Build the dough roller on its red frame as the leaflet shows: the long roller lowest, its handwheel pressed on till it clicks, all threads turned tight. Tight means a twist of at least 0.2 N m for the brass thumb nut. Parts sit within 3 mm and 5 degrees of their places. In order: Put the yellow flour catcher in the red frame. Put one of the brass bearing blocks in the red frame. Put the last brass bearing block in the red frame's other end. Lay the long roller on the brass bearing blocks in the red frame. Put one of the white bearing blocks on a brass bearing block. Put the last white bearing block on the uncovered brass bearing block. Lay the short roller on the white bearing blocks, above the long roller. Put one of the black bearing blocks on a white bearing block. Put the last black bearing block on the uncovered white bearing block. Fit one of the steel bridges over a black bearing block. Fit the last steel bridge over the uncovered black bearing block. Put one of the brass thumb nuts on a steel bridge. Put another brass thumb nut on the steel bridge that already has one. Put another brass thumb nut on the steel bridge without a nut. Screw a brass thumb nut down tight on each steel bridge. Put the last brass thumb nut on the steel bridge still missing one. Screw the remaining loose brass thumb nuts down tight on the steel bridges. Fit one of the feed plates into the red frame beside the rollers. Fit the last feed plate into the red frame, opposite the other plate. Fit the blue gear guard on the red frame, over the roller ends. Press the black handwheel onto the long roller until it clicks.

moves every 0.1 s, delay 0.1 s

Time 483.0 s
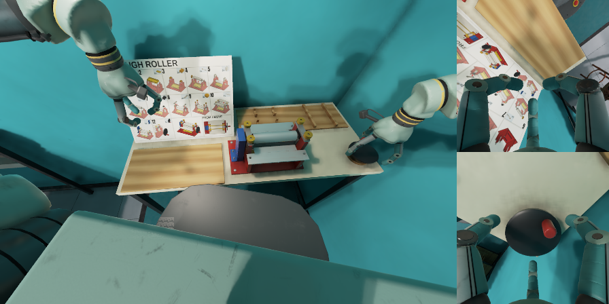C555 R631615333500600499598500518119t500433647i558533647m441534647e638536266 L438576337501600500487500401035t500526633i522487632m478487633e380516297

hold
Rt500502500i498499500m503498500
Ri497498500m504498500
Rt500503500m504498500
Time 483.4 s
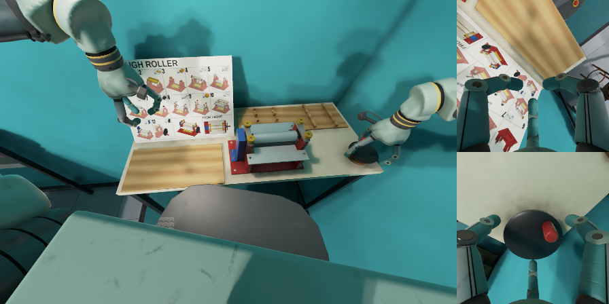C555 R631616333500600500598500518116t500434647i557533647m443533647e638537266 L438576337501600500487500401035t500526633i522487632m478487633e380516297

Rt500503500i497498500m504498500
Rt500503500i497498500m504498500
Rt500503500i497498500m504498500
Rt500503500i497498500m504497500
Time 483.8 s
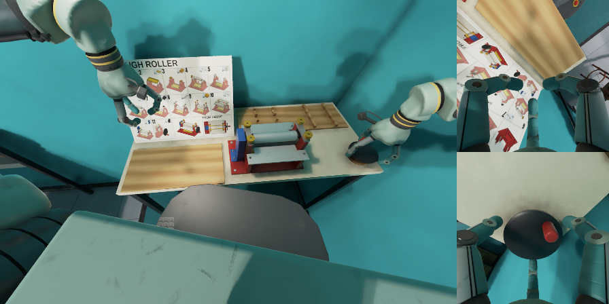C555 R631616333500600500598500518107t500438647i553531647m448531647e638537266 L438576337501600500487500401035t500526633i522487632m478487633e380516297

Rt500503500i496498500m504497500
Rt500503500m504497500
Rt500503500i496498500m504498500
Rt500503500i496498500m499501500
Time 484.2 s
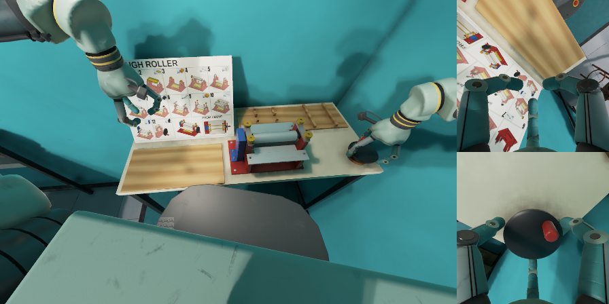C555 R631616333500600500598500518099t500441647i550529647m451528647e638537266 L438576337501600500487500401035t500526633i522487632m478487633e380516297

Rt500503500i500501500m499501500
Rt500504500i501501500
Rt500509500i487492499m514492499
Rt500520498i472483495m528484495
Rt500529495i461477489m538478489
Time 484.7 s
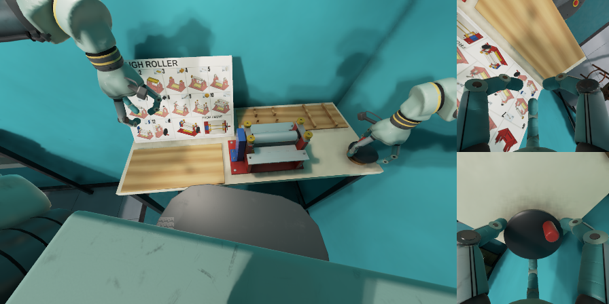C555 R631616333500600500598500518095t500445647i548528647m453527647e639537266 L438576337501600500487500401035t500526633i522487632m478487633e380516297

Rm537480490
Ri462479490
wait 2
R498487499
R496477499
R485468501
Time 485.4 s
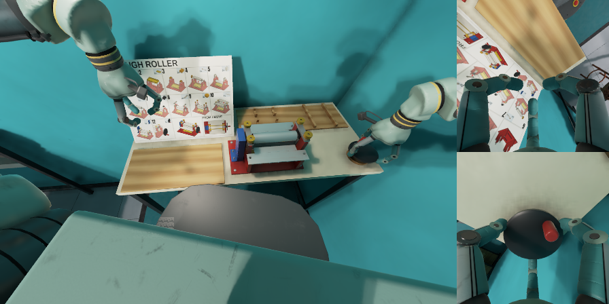C555 R631615333500600499598500518093t500446646i548527646m453526646e638537266 L438576337501600500487500401035t500526633i522487632m478487633e380516297

R471466502500500501500
R454467504500501506500
R443470505499502513500
R443475506497504525500
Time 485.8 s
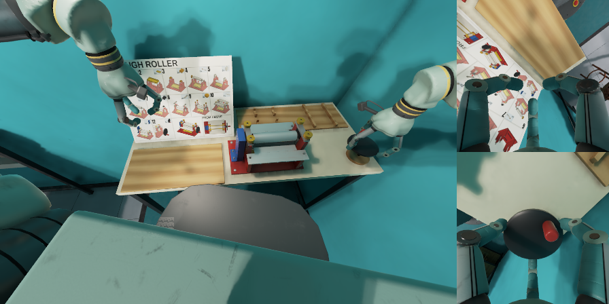C555 R622606334498600500598502517093t500446646i548527646m454526646e638532266 L438576337501600500487500401035t500526633i522487632m478487633e380516297

R450479505494507537500i462478490m537481490
R457483504492508546500
R461485504491509551500
R463489505491508552500
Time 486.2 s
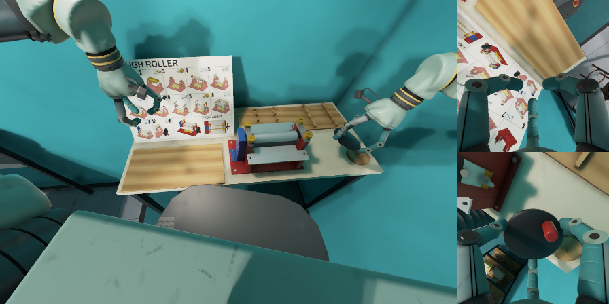C555 R605599336461592495592539510093t500446646i548527646m454527646e637534268 L438576337501600500487500401035t500526633i522487632m478487633e380516297

R465495505490508552500
R468506506489507551500
R472517506487506551500
R477526506487505548500
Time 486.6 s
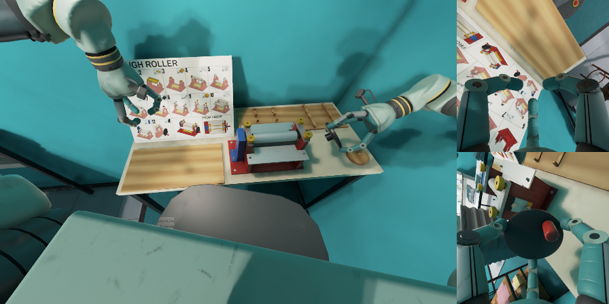C555 R593598337418557491558582496093t500446646i548527646m454527646e636547273 L438576337501600500487500401035t500526633i522487632m478487633e380516297

R480531506488504545500
R484529505490503537500
R486524503493502530500
R487514501495502520500i462478490m537482490
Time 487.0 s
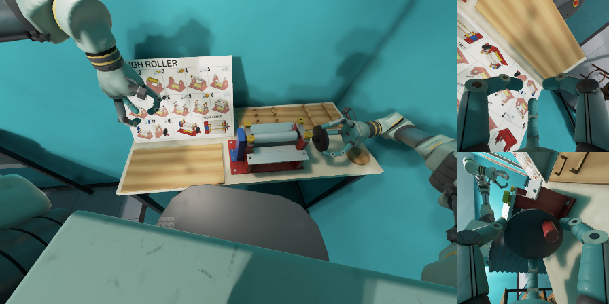C555 R586606339401513490514597482093t500446646i548527646m454527646e626567282 L438576337501600500487500401035t500526633i522487632m478487633e379516296

R488507499
R491501498
hold
hold
